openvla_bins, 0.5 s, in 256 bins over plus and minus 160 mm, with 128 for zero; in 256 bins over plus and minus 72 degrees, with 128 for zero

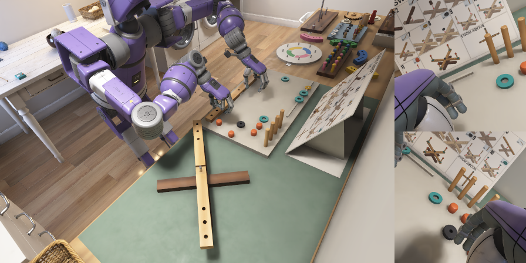R 96 -96 1000, 10 70 71, 86 30 -42, 43, tips 15 17 124, 24 76 125, 6 76 125, -10 40 66. L 249 -196 1084, 5 78 63, -88 -27 40, 43, tips 15 -18 125, 23 -76 126, 6 -76 126, -10 -40 66. Base. Camera 736, -10 -71 -70

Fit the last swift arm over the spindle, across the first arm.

144 80 189 128 138 138 115 128 128 128 128 128 128 128 128 128 128 128 128 137 67 200 130 139 138 114 128 128 128 128 128 128 128 128 128 128 128 128 128 128 128
